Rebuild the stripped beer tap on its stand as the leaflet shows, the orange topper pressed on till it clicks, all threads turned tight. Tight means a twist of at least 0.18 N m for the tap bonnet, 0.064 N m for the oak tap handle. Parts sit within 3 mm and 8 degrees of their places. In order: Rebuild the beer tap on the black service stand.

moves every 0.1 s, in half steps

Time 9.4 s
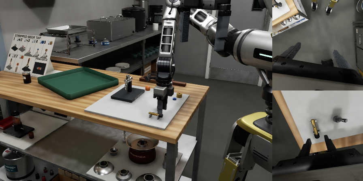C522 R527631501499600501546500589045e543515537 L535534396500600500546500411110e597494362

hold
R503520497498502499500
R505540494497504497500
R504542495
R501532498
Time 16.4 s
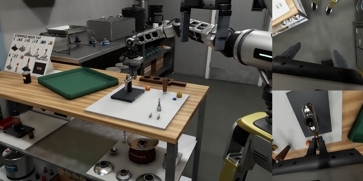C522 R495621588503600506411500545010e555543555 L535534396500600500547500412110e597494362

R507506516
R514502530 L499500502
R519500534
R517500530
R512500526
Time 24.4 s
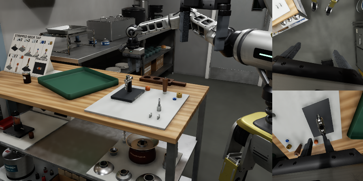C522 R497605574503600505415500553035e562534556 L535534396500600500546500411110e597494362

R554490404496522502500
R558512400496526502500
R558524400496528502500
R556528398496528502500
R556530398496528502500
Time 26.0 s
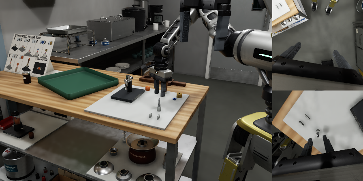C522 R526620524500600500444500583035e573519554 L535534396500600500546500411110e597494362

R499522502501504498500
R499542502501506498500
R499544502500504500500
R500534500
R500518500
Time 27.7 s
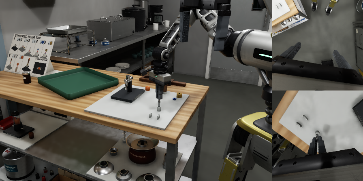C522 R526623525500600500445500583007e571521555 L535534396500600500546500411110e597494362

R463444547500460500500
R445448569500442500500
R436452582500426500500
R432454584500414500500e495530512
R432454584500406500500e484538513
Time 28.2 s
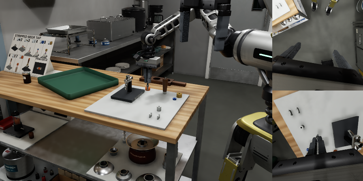C522 R513610541500600500412500547007e574522556 L535534396500600500546500411110e597494362

R433454587503402500500e474538509
R431452589503404500500
R430452587502414501500
R436462580502430501500
R448478569503448500500
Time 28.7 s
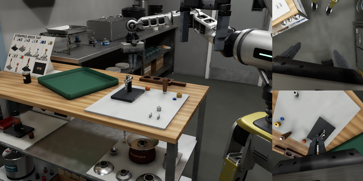C522 R492596566500600499408500460007e563534557 L535534396500600500546500411110e597493362

R463498550503466500500
R481516526502482501500
R495520509502492501500
R500510503
hold
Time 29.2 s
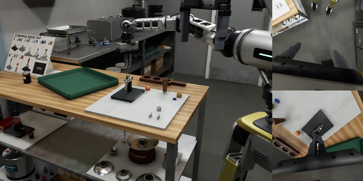C522 R487598573500600500417500445007e557539555 L535534396500600500546500411110e597493362

hold
hold
R500500500
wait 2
R500510500
R500520500
R501522498
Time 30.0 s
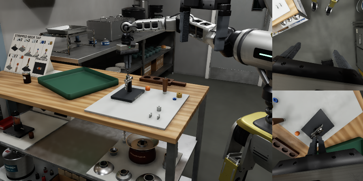C522 R487601573500600500416500445007e557540555 L535534396500600500546500411110e597493362

R501522498
R500522500
R500524500
R500524500
R500522500
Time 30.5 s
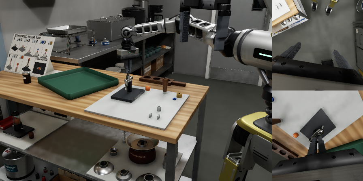C522 R487607573500600500416500445007e557540555 L535534396500600500546500411110e597493362

hold
hold
R500502500
hold
hold
R500502500498500499538
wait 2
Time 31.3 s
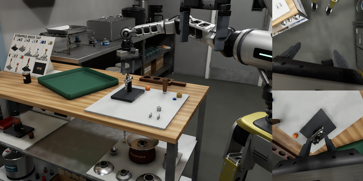C522 R487608572500600499417500445045e556541555 L535534396500600500546500411110e597493362

hold
R500488500
R503468500502502501500
R519458495502506501500
R547460487500508500500
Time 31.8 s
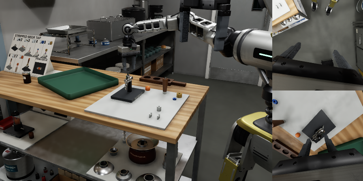C522 R490602572500600500415500447045e559538556 L535534396500600500546500411110e597493362

R574480483500514500500
R594512477500518500500e585446508
R606536473498522499500
R607546472498526499500
R606548473498528499500
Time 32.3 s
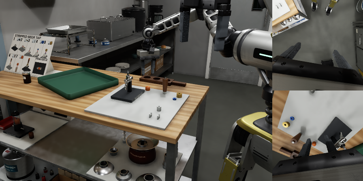C522 R517608565500600501406500465045e580523557 L535534396500600500546500411110e597494362

R606550473498528499500
R604552475498528499500
R601552475500526500500
R593556476500520500500
R583562478498516499500
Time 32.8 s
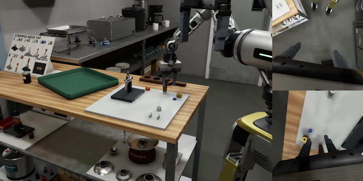C522 R544623559500600500401500488045e593515554 L535534396500600500546500411110e597494362

R560560485498512499500e497506503
R532548493501508498500e488514508
R511532496501504498500e488512508
Re492506504
R500502500
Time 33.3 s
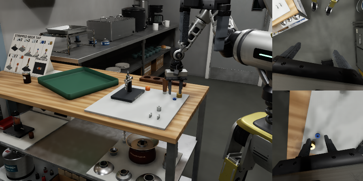C522 R551632557500600500400500494045e591518555 L535534396500600500546500411110e597494362

hold
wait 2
R500520503
R500540503
R499540502499500502500
R500530500
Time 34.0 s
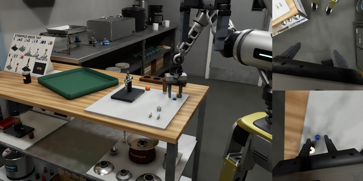C522 R551638558500600500400500493045e587521557 L535534396500600500546500411110e597494362

R500516500
hold
hold
R500500500
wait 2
R500500500500500500460
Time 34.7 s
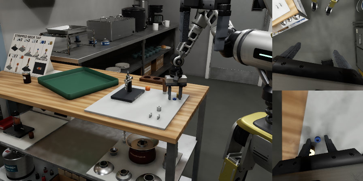C522 R551641558500600500400500493042e586522557 L535534396500600500546500411110e597494362

R500500500500500500460
R500500500500500500473
hold
R497490500
R493474502500498500500
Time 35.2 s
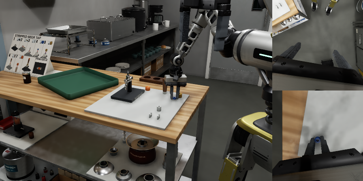C522 R550639558500600500400500493019e586522557 L535534396500600500546500411110e597494362

R476456506500494500500
R450446513500490500500
R428442518500486500500
R415440520500482500500
R411440522500478500500
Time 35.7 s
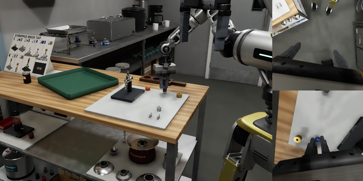C522 R533623562500600500402500480019e588520556 L535534396500600500546500411110e597494362

R410440521500476500500
R410440521500476500500
R410442521500474500500
R411442522500474500500
R410442524500476500500
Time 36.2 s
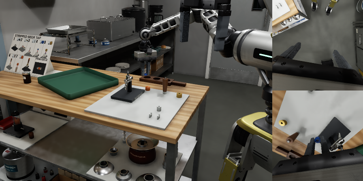C522 R509607568501600499410500457019e577526558 L535534396500600500546500411110e597494362

R410442524502480501500
R414444522503482500500
R425456518503486500500
R440478515502490501500
R460500511500494500500
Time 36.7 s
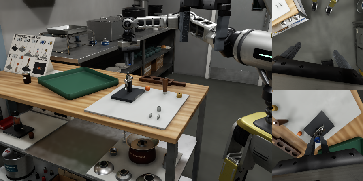C522 R488596572501600500416501445019e559537556 L535534396500600500546500411110e597494362

R482516506
R496518502
R500508500502500501500
hold
hold
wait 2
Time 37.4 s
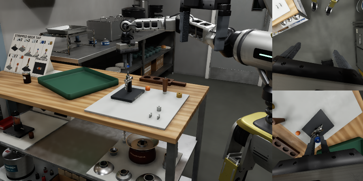C522 R487599573501600500417501445019e557540555 L535534396500600500546500411110e597494362

R502512501506500490500
R502524501513500482500
R500528500509500486500
R499522502
R502518501
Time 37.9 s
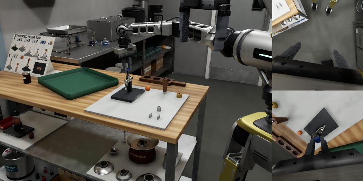C522 R487603573510599506417511445019e552545553 L535534396500600500546500411110e597494362

R500520500
R500522500
R500524500
R500522500
R501518498
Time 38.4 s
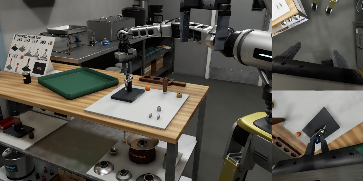C522 R487609573510599506417511445019e552546553 L535534396500600500546500411110e597494362

R500510500
R500504500
hold
hold
hold
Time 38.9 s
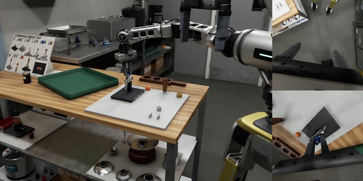C522 R487610573509599506417511445019e552546553 L535534396500600500546500411110e597494362

R500504500500498500535
hold
hold
hold
R500488500
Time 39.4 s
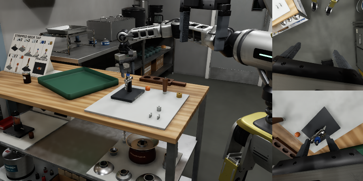C522 R487611573509599506418511445054e552546553 L535534396500600500546500411110e597494362

R501468498
R511448499
R528432497e537464512
R554442495500500503500
R583476494497500503500
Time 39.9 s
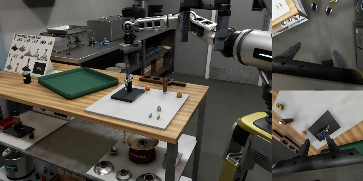C522 R496597572508600506417510444054e560537556 L535534396500600500546500411110e597494362

R604510491496500502500
R608534489496500502500
R607546490496502505500
R606548489496502505500
R606546489497500503500e582480493
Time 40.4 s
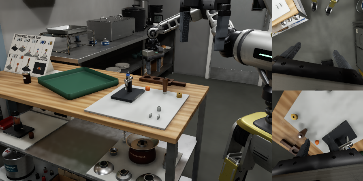C522 R525608570504600503417505445054e585522557 L535534396500600500546500411110e597494362

R604546491497500503500e579488490
R604548491496500502500
R603552489496500502500
R594556490497500503500
R582560493
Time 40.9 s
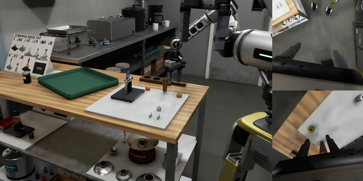C522 R553622567501600501417501445054e604520554 L535534396500600500546500411110e597494362

R559556495499500502500e504498498
R531546497e483500504
R511532499
hold
hold
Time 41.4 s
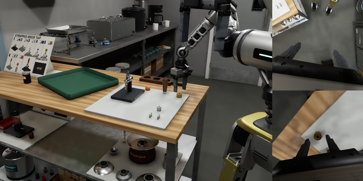C522 R559631567500600500417500445054e603521554 L535534396500600500546500411110e597494362

hold
hold
hold
R500522500
R500542500
R499542502
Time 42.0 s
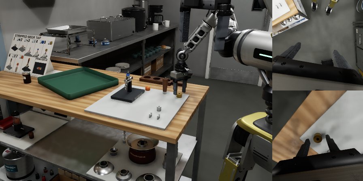C522 R559637567500600500417500445054e600523556 L535534396500600500546500411110e597494362

R499532502
R500518500
hold
hold
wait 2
R500500500500500500460
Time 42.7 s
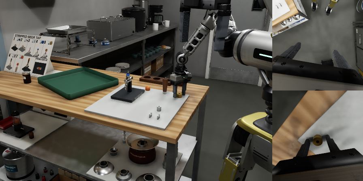C522 R559640567500600500417501445052e598525557 L535534396500600500546500411110e597494362

R500500500500500500460
R500500500500500500463
hold
R500488500500498500500
R500468500
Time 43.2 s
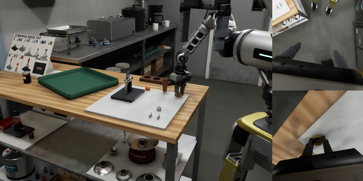C522 R559638567500600500417501444029e598525557 L535534396500600500546500411110e597494362

R490442499500494500500
R473418501500490500500
R452410504500486500500
R430416506499482502500e498490496
R409430510497480500500e474506509
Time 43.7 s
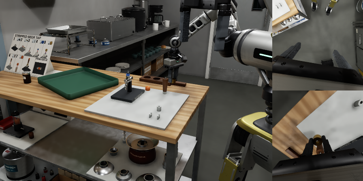C522 R546616568500600500425500434029e602517553 L535534396500600500546500411110e597494362

R394444511498480499500e448518519
R389456509500478500500
R387460510502476501500
R387460510502476501500
R387460510500478500500
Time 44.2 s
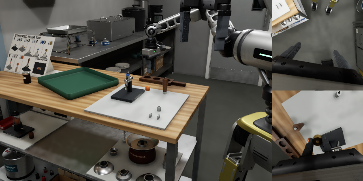C522 R519605570501600500439500421029e584524558 L535534396500600500546500411110e597494362

R387462510500480500500
R389462511502482501500
R399470509502486501500
R415484508502490501500
R444502505500494503500
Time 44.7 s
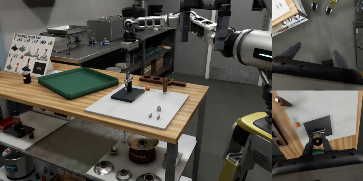C522 R489597572501600499452500412029e560537556 L535534396500600500546500411110e597494362

R475518505
R493518502502498501500
R500510500
R500502500
hold
hold
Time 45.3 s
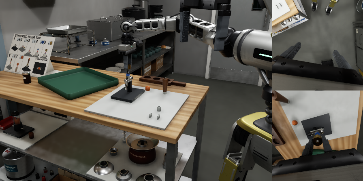C522 R487600572500600500453500412029e557540555 L535534396500600500546500411110e597494362

hold
R499508502
R497518503
R499522502503500500500
R502520501
R502518501
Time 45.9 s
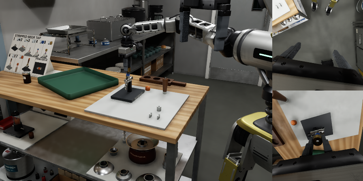C522 R487603573500600501453501412029e557540555 L535534396500600500546500411110e597494362

R500522500
R498524499
R500524500
R500520500
R500518500
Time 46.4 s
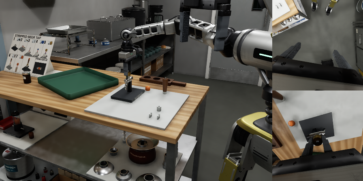C522 R487610573500600501453501412029e556542555 L535534396500600500546500411110e597494362

hold
R499508502
hold
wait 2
R499504502500530500500
R499504502500562500500
